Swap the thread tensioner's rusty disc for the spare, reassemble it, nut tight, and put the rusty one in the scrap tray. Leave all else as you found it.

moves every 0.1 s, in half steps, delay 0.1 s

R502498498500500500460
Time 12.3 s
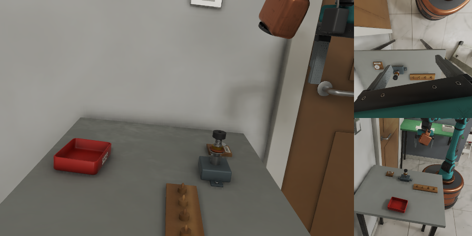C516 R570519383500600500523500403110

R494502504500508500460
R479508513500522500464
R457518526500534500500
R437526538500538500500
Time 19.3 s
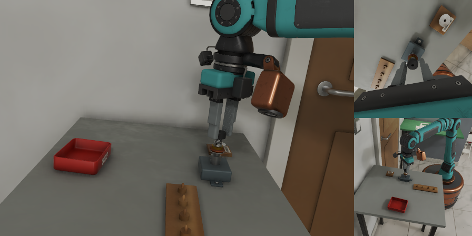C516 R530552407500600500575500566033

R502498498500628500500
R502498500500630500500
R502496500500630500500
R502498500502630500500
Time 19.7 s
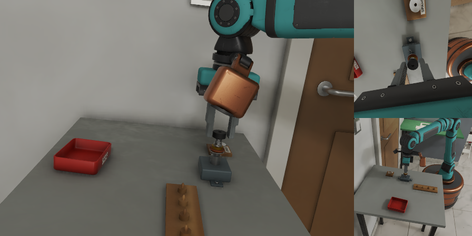C516 R530552407500600500599500487033

R502496498502632500500
R502496498502630502500
R502496498502630502500
R504496498500630502500
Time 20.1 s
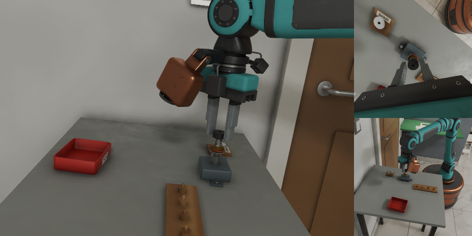C516 R530552407500600500557500418033

R502498498500632500500
R502498498500632500500
R502498498502630500500
R502496498502630500500
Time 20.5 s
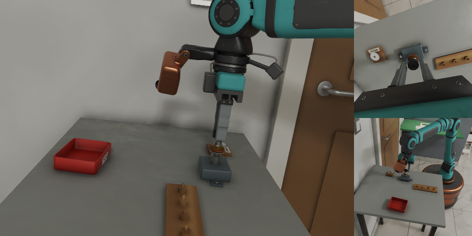C516 R530552407500600499487499401033

R504496498502630500500
R502496498502630500500
R502496498502630500500
R502496498500630500500
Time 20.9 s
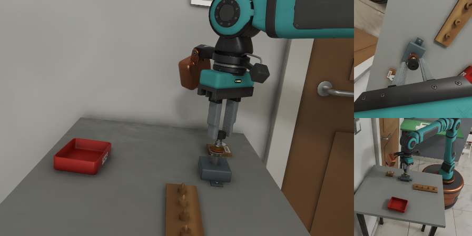C516 R530552407500600500418500443033

R502496500500632500500
R502498500500632500500
R502498498502630500500
R502498498500630500500
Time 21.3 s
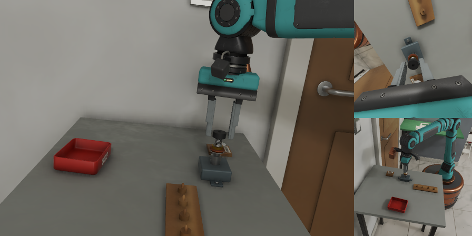C516 R530552407500600500406500533033

R502496498500630500500
R502496500500630500500
R502496498500630498500
R502496498500630500500
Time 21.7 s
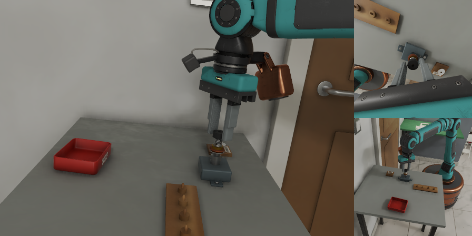C516 R530552407500600500461500592033

R502498498500632500500
R502498500500606500500
R502496500500562500500
hold
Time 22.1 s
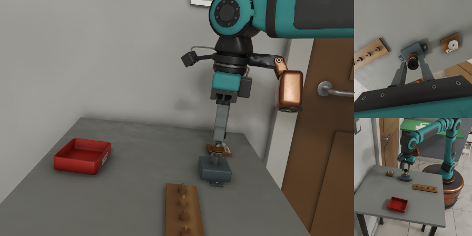C516 R530552407500600500535500594033

R504496498
R504498498500498500467
hold
hold
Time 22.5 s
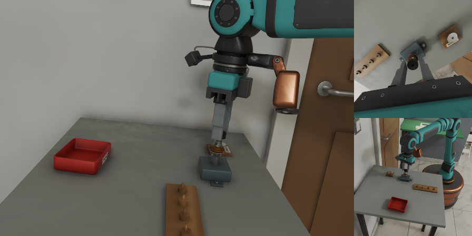C516 R530552407500600500539500592026

R502498498500500500500
R502496498500476500500
R502496498500430500500
R502496498498392500500
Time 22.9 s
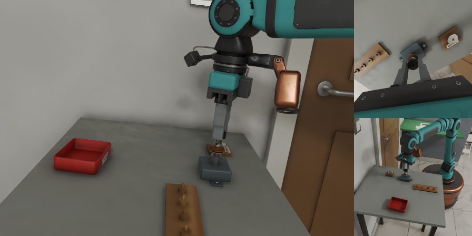C516 R530552407500600500523500597025

R502496500498374500500
R502496500500370500500
R502496498500370500500
R502496498500370500500
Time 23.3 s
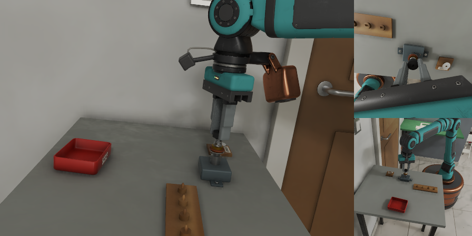C516 R530552407501600500444500583025

R502496498500370500500
R502496498500368500500
R502496498498368500500
R502496498498370500500
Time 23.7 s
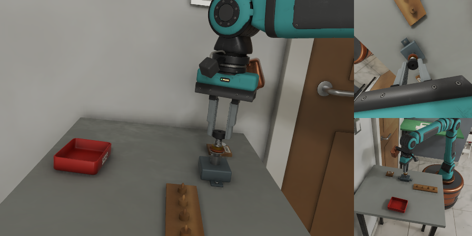C516 R530552407500600501403500525025

R502496498498370500500
R504496498500370500500
R504496498500370500500
R504496498498370500500
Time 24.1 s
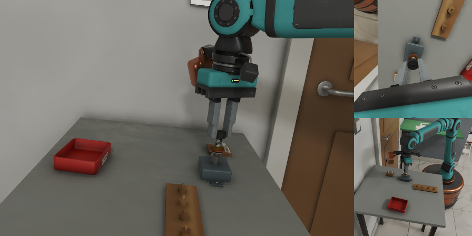C516 R530552407500600501423501436025

R504496498498370500500
R504496498498368500500
R504496498498368500500
R504496498498370500500
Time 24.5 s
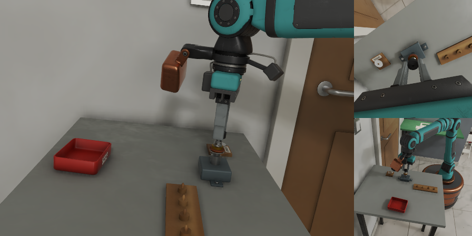C516 R530552407500600501485501401025

R504496498498370500500
R504496498498370500500
R504496498498370500500
R504496498498370500500
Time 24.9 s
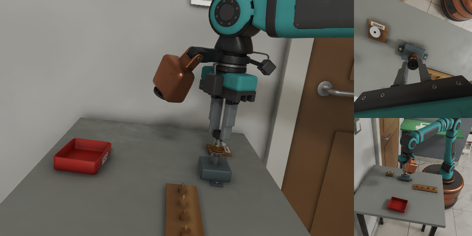C516 R530552407500600501563501423025

R504496500498370500500
R504496500498370498500
R504496500500370498500
R502496500500368498500
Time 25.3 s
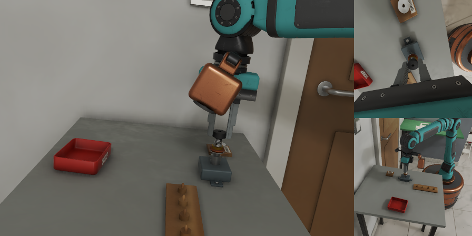C516 R530552407499600500600501495025

R502496498500368500500
R502498498500394500500
R502498500500440500500
hold
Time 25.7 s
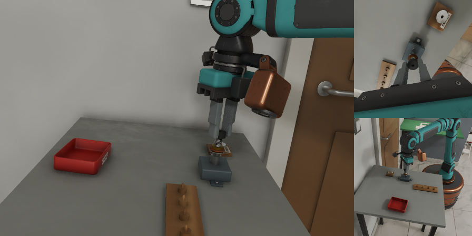C516 R530552407500600500575500567025

R502498500500496500500
hold
hold
hold
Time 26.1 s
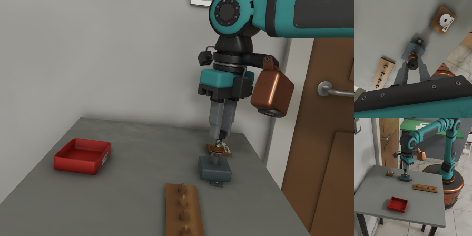C516 R530552407500600499573500568025

R502498500500502500510
R502498500500502500508
hold
hold
R504496496502526500500
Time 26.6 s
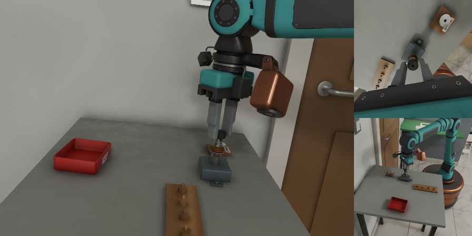C516 R530552407500600499574500568033

R504496498502570500500
R502496498502608500500
R502496500500626500500
R502496498500630500500
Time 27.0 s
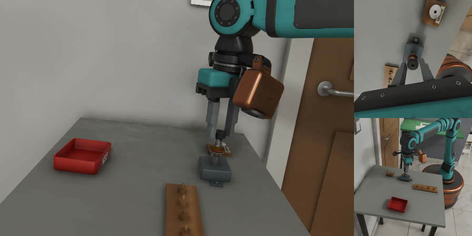C516 R530552407500600500596500528033

R502496498500632502500
R502496498500632502500
R502498498500630502500
R502498498500630500500
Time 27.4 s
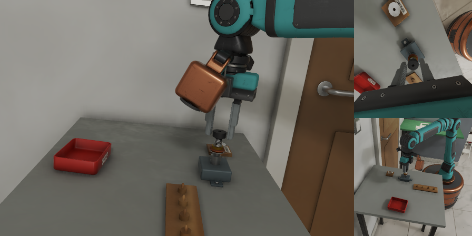C516 R530552407500600500590500456033

R502498498502630500500
R502496498502630500500
R504496498502630500500
R504496498500630500500
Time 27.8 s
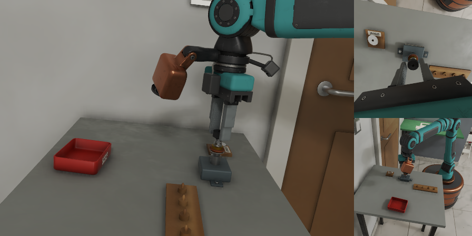C516 R530552407500600500518500402033

R502496500502632500500
R502496500502632500500
R502496498502630500500
R502498498502630500500
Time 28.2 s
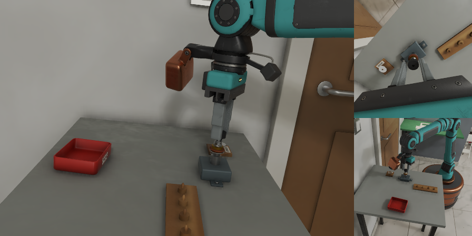C516 R530552407500600500447500415033

R502498498502630500500
R502498498500630500500
R502496498500630500500
R502496498500630500500
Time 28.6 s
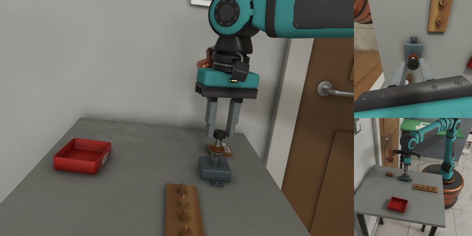C516 R530552407500600500400500492033

R502496498502632500500
R502496498502632500500
R502496498500630500500
R502498500500630500500
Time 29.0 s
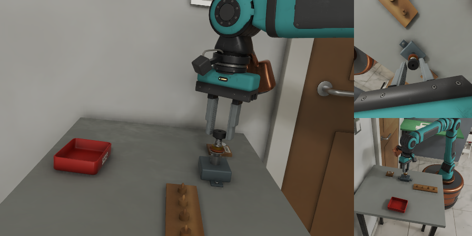C516 R530552407500600500421500561033

R502498500500630500500
R502498500500630500500
R502496498500630500500
R502496498500606500500
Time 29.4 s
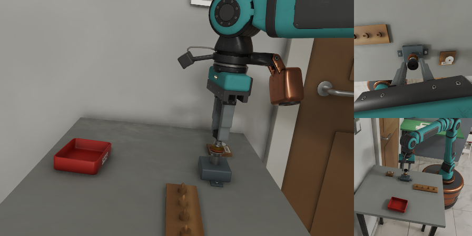C516 R530552407500600500502500600033

R502496498500562500500
hold
hold
R504496498500500500467
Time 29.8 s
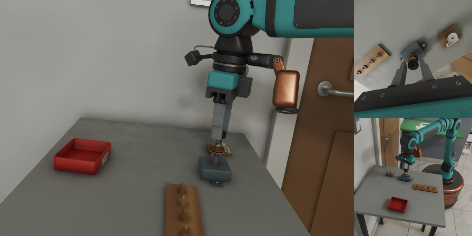C516 R530552407500600500539500592033

hold
hold
hold
R502496498500474500500
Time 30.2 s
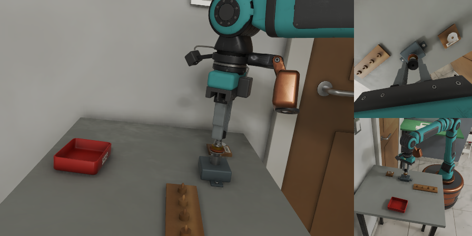C516 R530552407500600500539500592026

R502496498500430500500
R502496498498390500500
R502496498498374500500
R502496498498370500500
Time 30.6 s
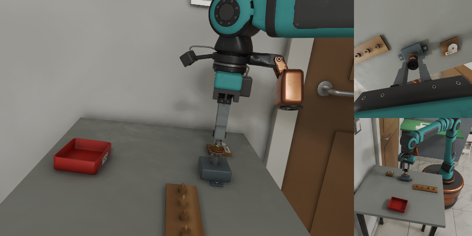C516 R530552407500600500504500600026

R502496498500370500500
R502496498500368500500
R502496498500370500500
R502496498500370500500
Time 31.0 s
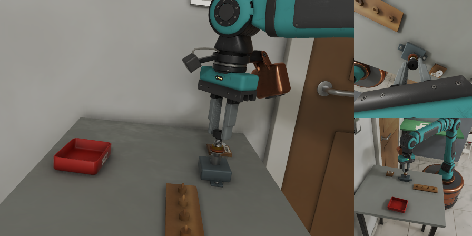C516 R530552407500600500429500570026

R504498498500370500500
R504498498500368500500
R504496498500368500500
R502496498500370500500
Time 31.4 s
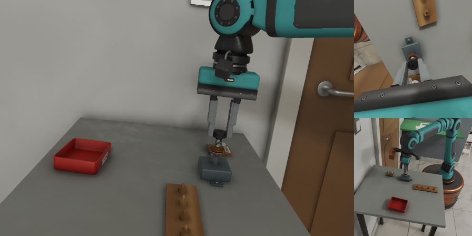C516 R530552407500600500400500494026

R502496498500370500500
R502496498500370500500
R502498498500370500500
R504498498500370498500
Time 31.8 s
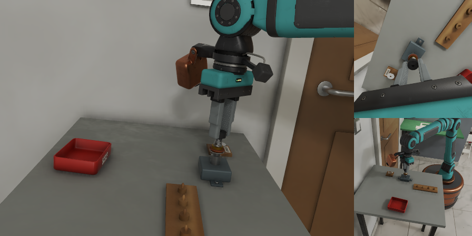C516 R530552407500600500437500422026

R504498498500370498500
R504496498500368500500
R502496498498370500500
R502496498498370500500
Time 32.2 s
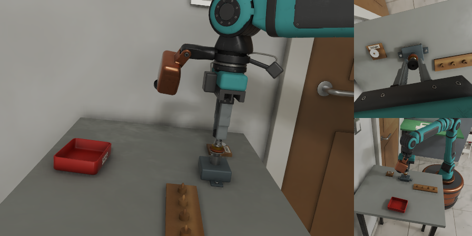C516 R530552407500600500526501404026

R502498498498370500500
R502498498498368500500
R502496498498368500500
R502496498498370498500
